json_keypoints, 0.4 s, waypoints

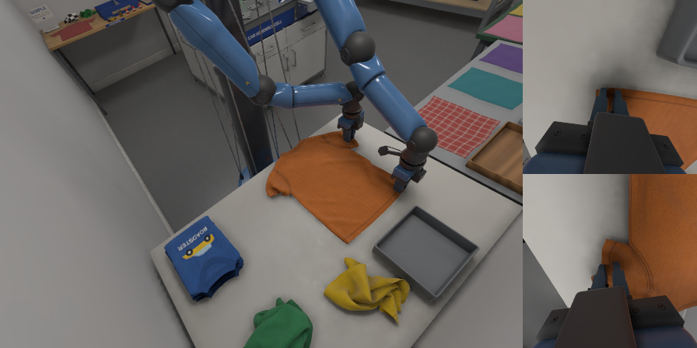R 345 191 15, 0 4 -100, 0 -100 -4, 14. L 623 123 15, 0 0 -100, 0 -100 0, 14. Base. Camera 798 -467 796, -56 28 -78, 61 78 -16
{"right": {"points": [344.2, 186.4, 134.8, 344.6, 207.5, 15.5, 344.7, 173.8, 14.3]}, "left": {"points": [622.4, 122.4, 134.6, 623.0, 105.7, 14.6, 622.8, 139.4, 14.6]}, "base": [0.0, 0.0, 0.000]}

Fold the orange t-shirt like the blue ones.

{"right": {"points": [344.9, 180.5, 131.4, 345.3, 198.1, 11.9, 345.3, 171.6, 11.0]}, "left": {"points": [621.5, 116.8, 131.4, 621.2, 104.7, 11.3, 621.1, 129.7, 11.4]}}
